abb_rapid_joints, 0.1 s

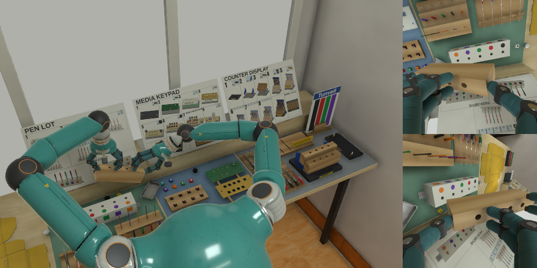R joints 92 58 -76 100 -62 34 135, 518 20 223, 14 79 -59, -8 60 79, 49, tips 0 -33 145, 12 33 147, -12 33 147. L joints 129 61 -99 98 111 -78 -45, 508 147 298, 16 0 -99, 23 97 4, 50, tips 0 35 145, 12 -33 147, -12 -32 146. Torso joints 462. Base. Camera -543 267 1259, 70 -34 -63, -43 -90 0
T_ROB_R: MoveAbsJ [92.5,58.2,-76.2,100.1,-61.8,34.0,135.4], vmax, fine, tool0;
T_ROB_R: g_MoveTo 49.2;
T_ROB_R: Set_thumb [0.0,-33.3,145.3];
T_ROB_R: Set_index [11.5,33.0,146.7];
T_ROB_R: Set_middle [-11.5,32.9,147.0];
T_ROB_L: MoveAbsJ [129.2,61.3,-99.3,97.5,111.0,-77.9,-45.2], vmax, fine, tool0;
T_ROB_L: g_MoveTo 50.4;
T_ROB_L: Set_thumb [0.0,34.8,145.4];
T_ROB_L: Set_index [11.5,-32.9,146.6];
T_ROB_L: Set_middle [-11.5,-32.5,146.2];
Set_torso [461.6];
Set_base [0.0,0.0,0.0];

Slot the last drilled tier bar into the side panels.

T_ROB_R: MoveAbsJ [92.4,58.0,-75.8,100.3,-61.6,33.5,135.3], vmax, fine, tool0;
T_ROB_R: g_MoveTo 34.3;
T_ROB_R: Set_thumb [0.0,-22.4,143.3];
T_ROB_R: Set_index [11.5,33.1,146.6];
T_ROB_R: Set_middle [-11.5,33.0,146.9];
T_ROB_L: MoveAbsJ [129.0,61.0,-99.1,97.6,111.2,-77.4,-45.2], vmax, fine, tool0;
T_ROB_L: g_MoveTo 35.0;
T_ROB_L: Set_thumb [0.0,25.2,144.3];
T_ROB_L: Set_index [11.5,-32.3,146.5];
T_ROB_L: Set_middle [-11.5,-32.8,146.3];
Set_base [-1.9,-30.0,0.0];
